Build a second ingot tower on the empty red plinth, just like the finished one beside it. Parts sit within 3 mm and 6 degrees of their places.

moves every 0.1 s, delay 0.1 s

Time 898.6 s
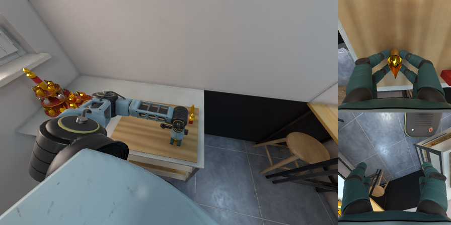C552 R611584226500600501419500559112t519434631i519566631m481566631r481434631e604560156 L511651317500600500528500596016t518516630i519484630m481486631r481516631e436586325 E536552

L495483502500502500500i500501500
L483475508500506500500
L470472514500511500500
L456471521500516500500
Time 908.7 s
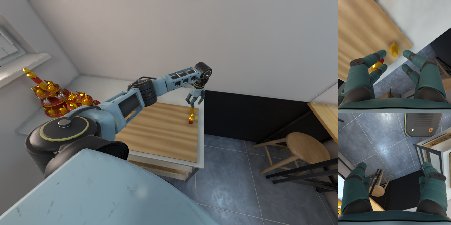C552 R611585226500600501419500559112t519434631i519566631m481566631r481434631e603560156 L540633370500600500583500556033t518525630i519475631m481475631r481525631e475575330 E536552

hold
L499500500
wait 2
L498511500t500491500i500510500m500505500r500496500
L498523501499501500500
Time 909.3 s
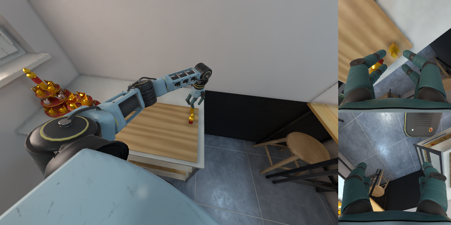C552 R611585226500600501419500559112t519434631i519566631m481566631r481434631e603560156 L540633370500600500583500556033t518525630i519475631m481475631r481525631e475576330 E536552

L498532501t500496500i500504500m500505500r500496500
L498532501t500497500i500503500m500505500r500496500
L497527500m500505500r500496500
L498520500r500496500
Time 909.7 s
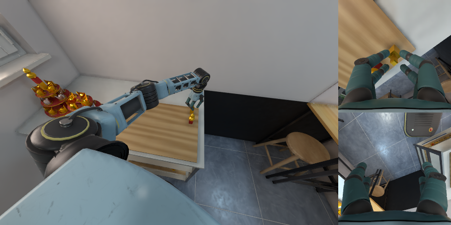C552 R611585226500600501419500559112t519434631i519566631m481566631r481434631e603560156 L540642371500600499583501555019t518517631i519482631m481481631r481520631e477578328 E536552

L498512500i500503499m500503499r500497499
L498507500t500496499i500508498m500507498r500493498
Lt500499500i500502500m500502500r500498500
L499501499t500497499i500505498m500506498r500495498
